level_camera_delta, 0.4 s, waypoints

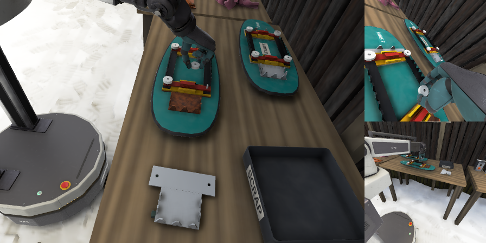R 79 390 598, 0 100 0, 92 0 39, 19, tips 16 30 121, 24 63 123, 6 65 123, -8 28 65, -16 31 56. Base. Camera 1338, 8 73 68, 99 -10 0

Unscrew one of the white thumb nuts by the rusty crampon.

R488523516499554499485t499513496i499494498m500493497r500501498l500500501 B500500500
